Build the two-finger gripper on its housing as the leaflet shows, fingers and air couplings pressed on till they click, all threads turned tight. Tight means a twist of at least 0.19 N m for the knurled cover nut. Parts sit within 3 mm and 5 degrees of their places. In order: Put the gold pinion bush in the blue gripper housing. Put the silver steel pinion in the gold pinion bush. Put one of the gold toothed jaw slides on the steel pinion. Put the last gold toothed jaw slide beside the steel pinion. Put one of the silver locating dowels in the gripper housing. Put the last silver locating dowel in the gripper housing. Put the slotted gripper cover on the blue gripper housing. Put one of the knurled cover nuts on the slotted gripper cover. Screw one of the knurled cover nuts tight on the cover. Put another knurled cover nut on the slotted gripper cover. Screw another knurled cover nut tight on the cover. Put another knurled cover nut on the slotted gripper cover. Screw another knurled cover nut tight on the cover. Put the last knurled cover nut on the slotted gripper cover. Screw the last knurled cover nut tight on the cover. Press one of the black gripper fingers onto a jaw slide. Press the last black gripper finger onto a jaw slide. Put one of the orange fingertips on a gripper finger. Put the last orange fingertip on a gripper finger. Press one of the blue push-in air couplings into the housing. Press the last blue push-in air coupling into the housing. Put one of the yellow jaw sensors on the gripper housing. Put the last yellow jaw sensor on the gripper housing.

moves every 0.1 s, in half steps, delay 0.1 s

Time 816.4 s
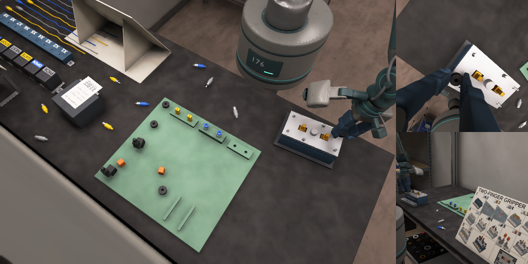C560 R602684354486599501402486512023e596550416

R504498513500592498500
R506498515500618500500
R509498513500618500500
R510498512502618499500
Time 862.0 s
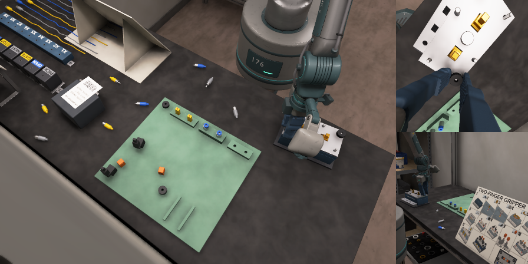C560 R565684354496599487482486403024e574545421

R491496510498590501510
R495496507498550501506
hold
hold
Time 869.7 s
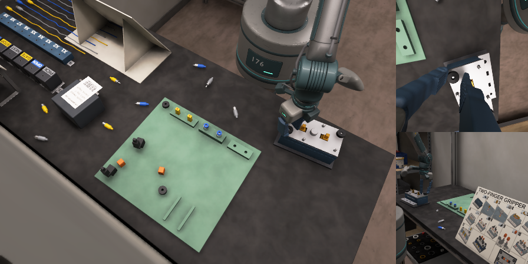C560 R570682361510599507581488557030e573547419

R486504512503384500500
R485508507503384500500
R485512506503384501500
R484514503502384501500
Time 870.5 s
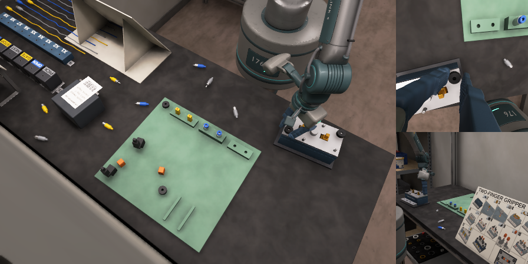C560 R564682360491599509440487579023e575547417

R500516507
hold
hold
hold
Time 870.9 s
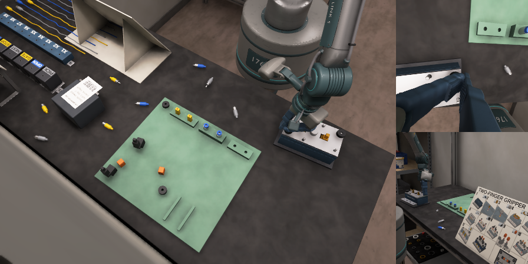C560 R564684361490599510435486575000e576548416

hold
R502494501
R502488501499500502533
R500484503
R498486506
hold
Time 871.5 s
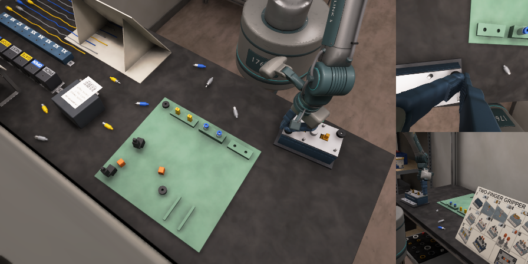C560 R564682361489599510435485575003e576547417

hold
R503504500
hold
hold
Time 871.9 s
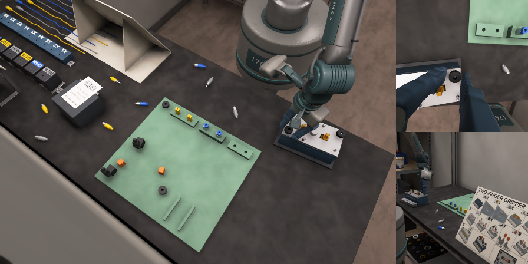C560 R564682361489599510435485575033e576547417

hold
hold
hold
R499502502
R497506500
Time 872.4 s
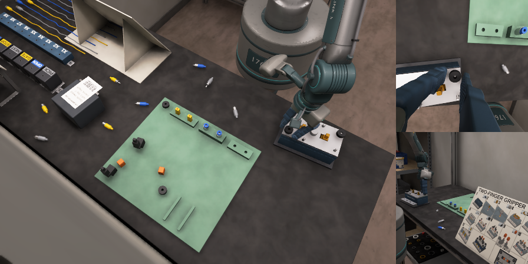C560 R564681361489599510435485575033e576547418

R497508500
R499508502501500498467
R500504500
R501500498
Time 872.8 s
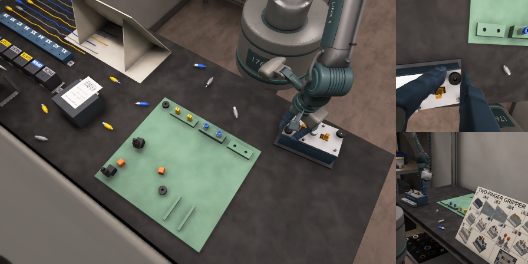C560 R564684361490599511435485574033e576548416

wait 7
R501494506
hold
hold
R504494508498546499500
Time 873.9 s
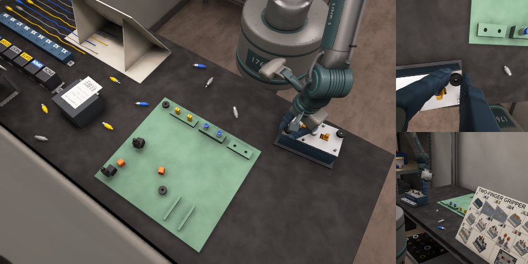C560 R564684360490599511435485575024e576548416

R510494510497592500500
R513494510500614500500
R514494507501614498500
R515494504500616498500
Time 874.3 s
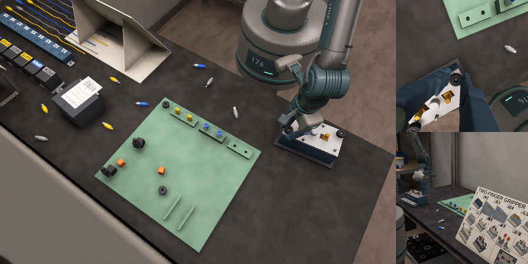C560 R565684361496599513479486597024e575549415

R516494501500616500500
R514494498500616498500
R513494496499616498500
R512494493499616498500
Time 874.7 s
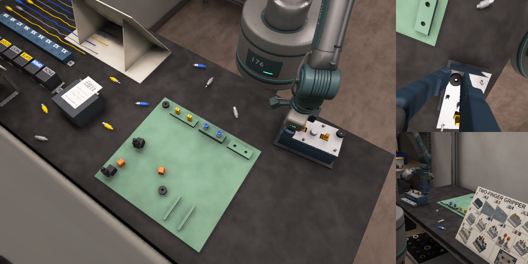C560 R568684360507599511557487581024e573549416

R509494492498616499500
R506494489498616499500
R504494489498616499500
R501494488498616500500
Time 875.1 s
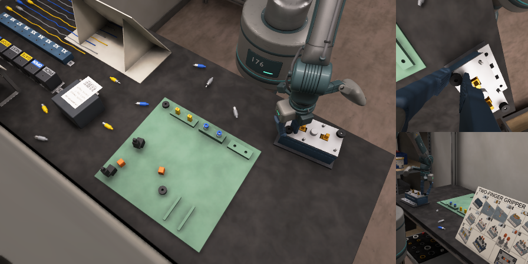C560 R569684358513599502598487514024e571547418

R497494488498616500500
R494494489498616501500
R492494491498614501500
R489494494497612500500
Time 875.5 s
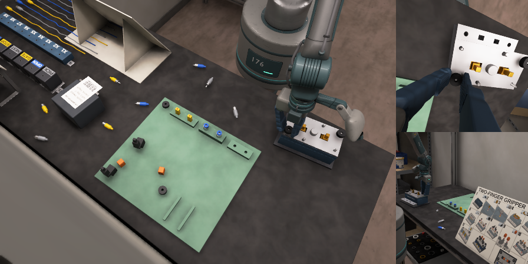C560 R569684356510599491577487438023e572546420

R488494496498612499500
R487496498498610499500
R487496501498606500500
R488496503498604502500
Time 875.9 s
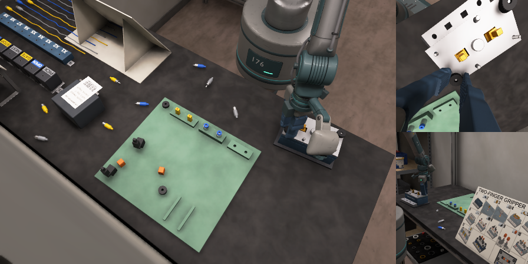C560 R567684354501599486510486401023e574545421

R489496506498604500500
R490496508498582501510
R494496506498544501506
hold
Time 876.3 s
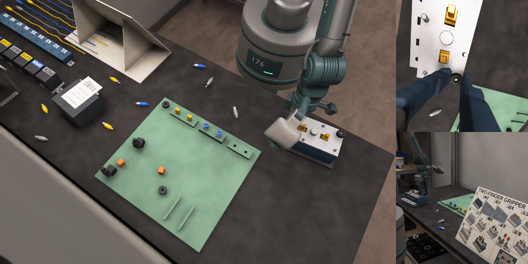C560 R564684355492599488445486418023e576545421

R500496503
R503494500500476500500
R506488495500436500500
R510484493500404500500
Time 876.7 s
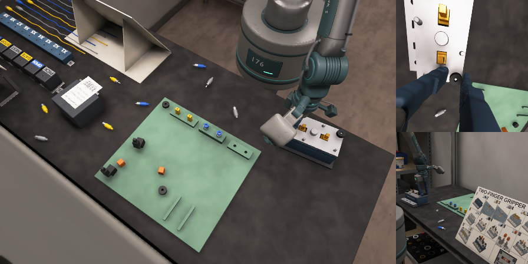C560 R564684354491599488445485418030e576545421

R511486496500392500500
R515490501500392500500
R517494506500390498500
R515496509500388498500
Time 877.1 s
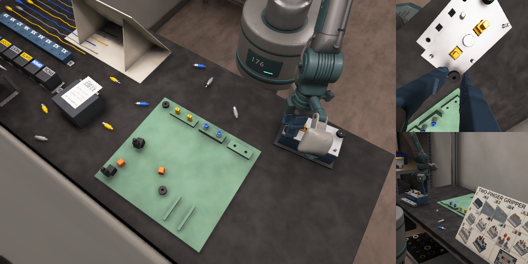C560 R567681353500599486512486402030e574544422

R513498512501384498500
R513498515501384498500
R510498516501382498500
R507496518500382500500
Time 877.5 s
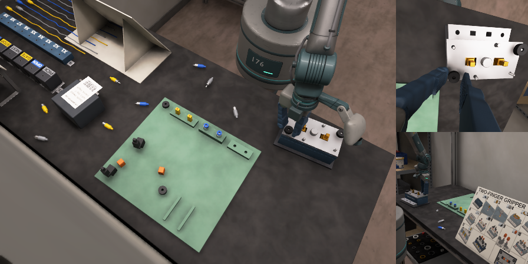C560 R570681355510599491579487441030e573545421

R502496521500382500500
R498496521502382499503
R495498520502382500500
R493500519502382500500
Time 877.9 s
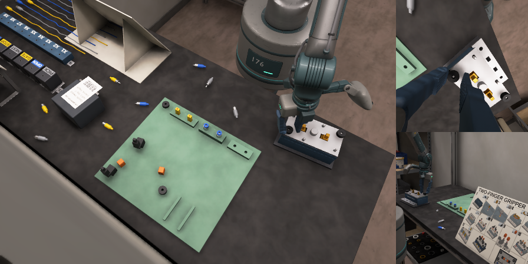C560 R571681359513599502597487519030e572546420

R489498517502382501500
R485498516502382501500
R483500511501382501500
R481504508501382502500
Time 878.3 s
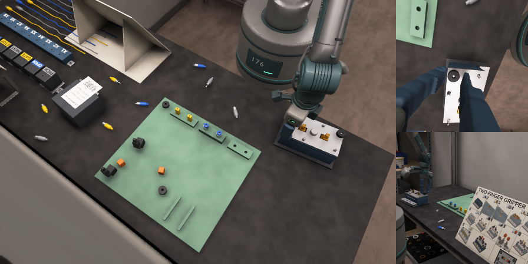C560 R568681362506599511550487585033e573547418

R482506503500382500500
R482506499500384500500
R482504495502384502500
R486502492501390502467
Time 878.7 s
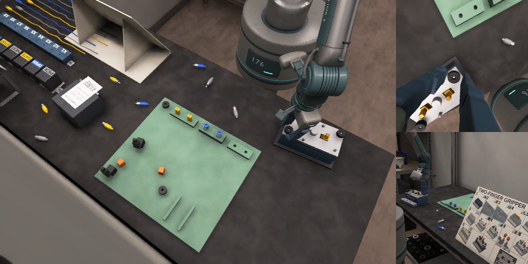C560 R565683362496599512470487594033e575548417

R495500493499428502500
R501498498
R501498501
hold
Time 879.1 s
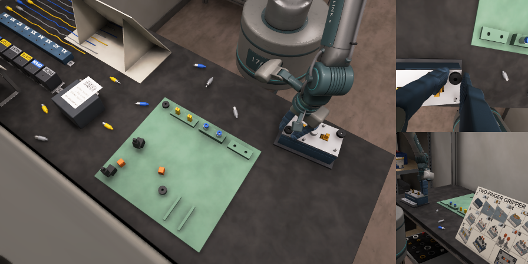C560 R564683360489599509427486566024e576548417

hold
hold
hold
R503498508500548500500
R509498511500594500500
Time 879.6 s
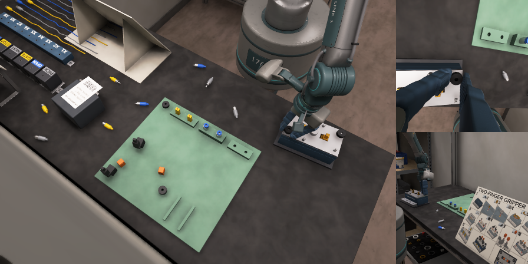C560 R564683360489599509428486568023e576548417

R512498510498620499500
R514498507499622497500
R513498506499622498500
R514498501500622498500
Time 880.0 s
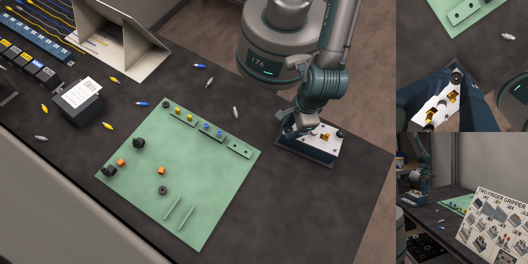C560 R566683361499599513501487599023e575549415

R512498498500620498500
R511498496499620498500
R510498493499620498500
R508498491499620499500
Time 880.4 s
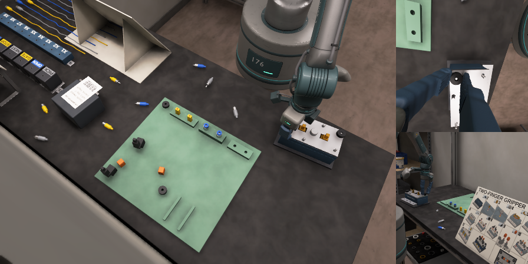C560 R569683360509599509575487565023e572548416

R505498492498620499500
R501496490498620499500
R499496490498620500500
R497496490498620500500
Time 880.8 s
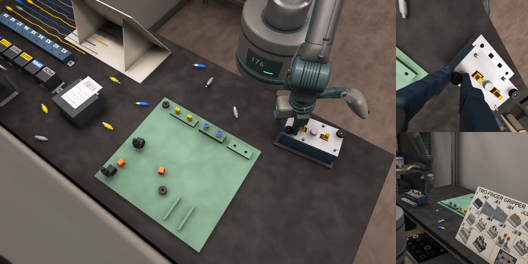C560 R569684357513599498598487487023e571547418

R493496492498620501500
R491496491500620500500
R489496494500616500500
R488496496497612500500
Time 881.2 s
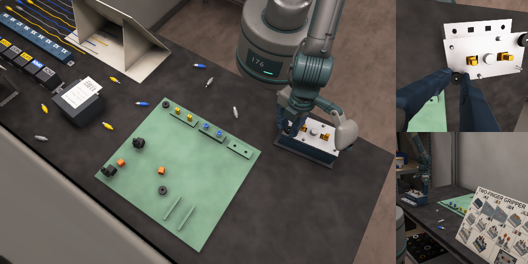C560 R568684355507599489555487418023e572545421

R487496499497608501500
R487496501498604501500
R488496503498604500500
R489496506498606500500
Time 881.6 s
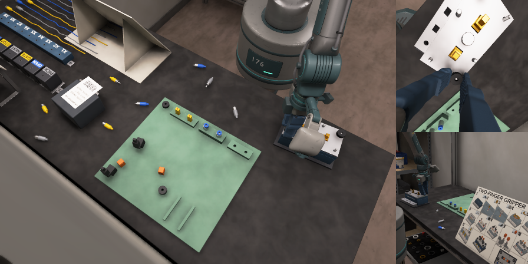C560 R565684354497599486484486402023e574545421

R490496508498592501510
R494496506498554501507
hold
hold
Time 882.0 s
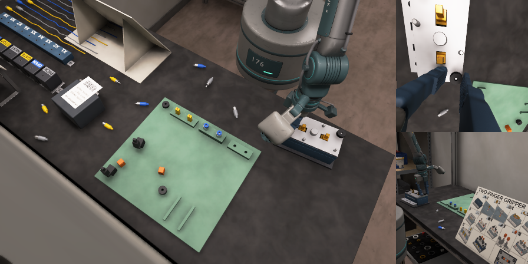C560 R564683355490599489437485424030e576545421

R501496501500482500500
R504492496500444500500
R508488491500410500500
R512486492500394500500
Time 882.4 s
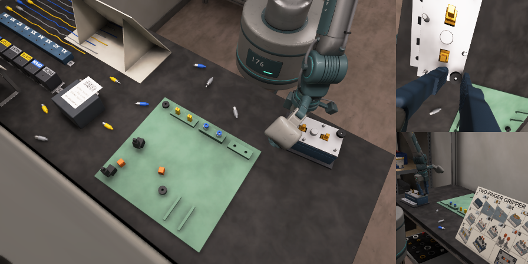C560 R564683354493599487457485411030e575545421

R514490498500390500500
R515494503500390500500
R516496508500392498500
R514496511500388498500
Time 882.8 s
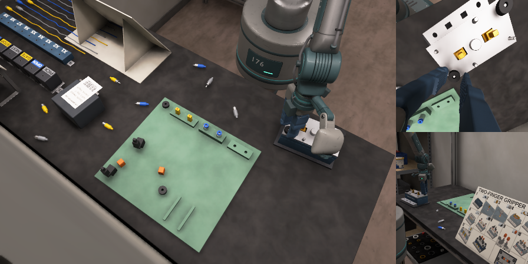C560 R567681353503599486532486406030e574544422

R514496514501384498500
R512498515501380498500
R509498517501380499500
R503498519500380500500
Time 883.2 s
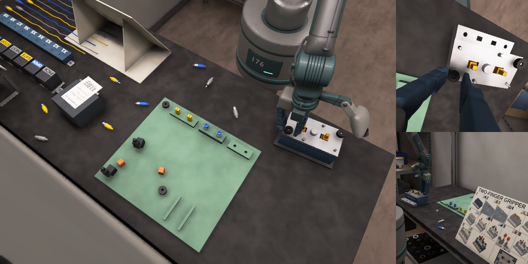C560 R570681356512599494591487460030e573545421

R500496522500382500503
R497498523502382500500
R495498520502380500500
R489498518502380501500
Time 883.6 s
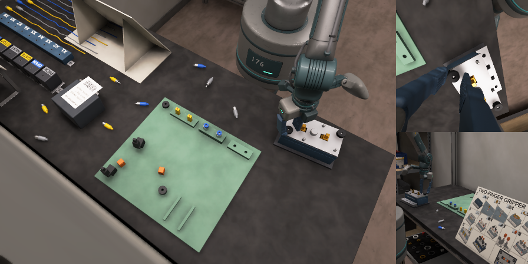C560 R570681360512599505590487541033e572546419

R487498516502382501500
R484500513502382501500
R482502509501382502500
R480506505500380500500
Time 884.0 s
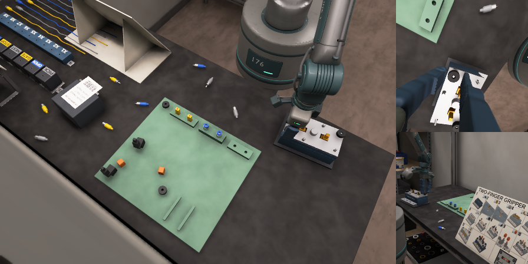C560 R567682362503599513529487595033e573547418

R482506500500380500500
R482506497502382502500
R485504493502384502467
R492502494499416502500
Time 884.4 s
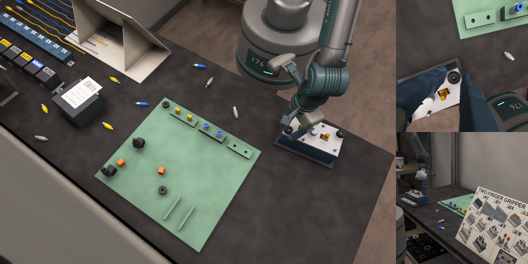C560 R564683361492599512448486584033e575548416

R498498496499460502500
hold
R499496504
hold
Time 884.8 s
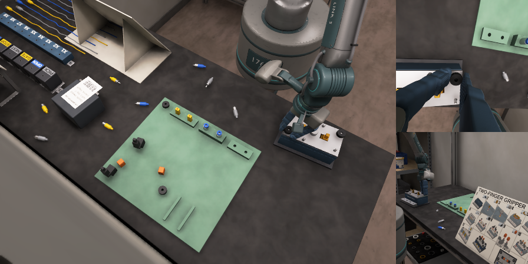C560 R564684360489599509426485566023e576548416

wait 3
R503496508500548500500
R509496511500594500500
R511496512498616499500
R513496509498618499500
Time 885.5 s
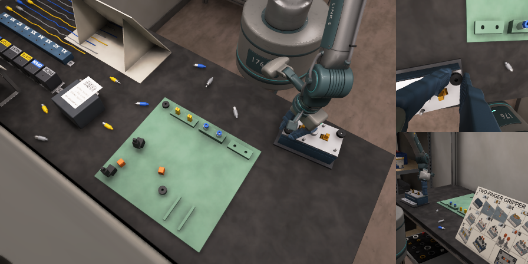C560 R564684360492599512450486585023e576548416

R513496506500618500500
R514496503500618498500
R512494500500618498500
R512494498499618498500
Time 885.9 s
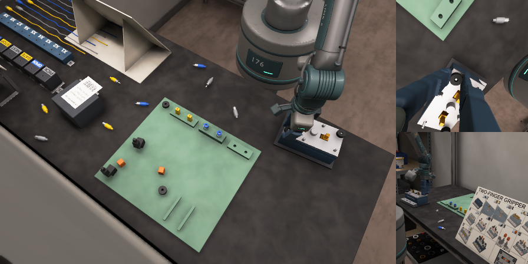C560 R567684361502599513528487595023e573549415

R510494494499618498500
R509494492499618499500
R506494492498618499500
R504494491498616499500
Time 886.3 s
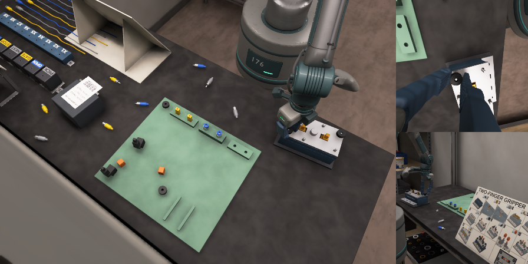C560 R569684359511599506589487545023e572548417

R502494492498598500500
R500494494500580500500
R499494494500570500500
R497494497500568500500
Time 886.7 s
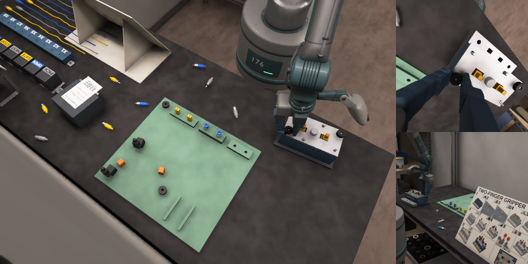C560 R569684357513599497597487478023e571546419

R497494497498566501500
R496494498498562501500
R497494500498540501500
R499494501500516500500
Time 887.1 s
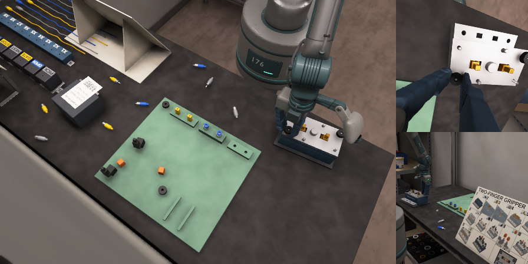C560 R569684355510599491577487437023e572546420

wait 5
R500492503
hold
hold
R499492501499516499500
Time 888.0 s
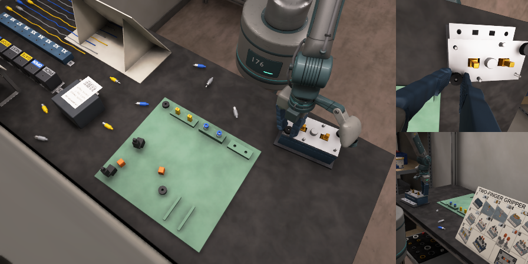C560 R569684355509599490572487432023e572545420

R497492500499532499500
R496492499500542500500
R496492499500542500500
R496492500499540502500
